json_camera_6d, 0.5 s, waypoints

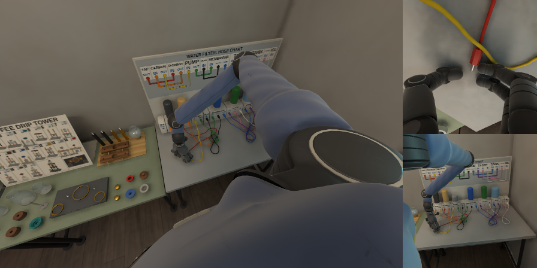R -138 174 1007, -2 63 77, 88 37 -29, 26, tips 0 -25 159, 15 24 160, -15 24 160. Base. Head -34 52. Camera 903, 0 -62 -79
{"arm": {"position": [-0.138, 0.174, 1.007], "rotation": [0.471, -0.679, 0.563, 0.882, 0.374, -0.287], "gripper": 0.026, "thumb": [0.000, -0.025, 0.159], "index": [0.015, 0.024, 0.160], "middle": [-0.015, 0.024, 0.160]}, "base": [0.000, 0.000, 0.000], "head": [-0.601, 0.901]}

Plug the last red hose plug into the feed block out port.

{"arm": {"position": [-0.107, 0.146, 1.029], "rotation": [0.471, -0.678, 0.564, 0.882, 0.374, -0.287], "gripper": 0.026, "thumb": [0.000, -0.024, 0.158], "index": [0.015, 0.024, 0.161], "middle": [-0.015, 0.024, 0.160]}, "base": [0.000, 0.000, 0.000], "head": [-0.601, 0.901]}
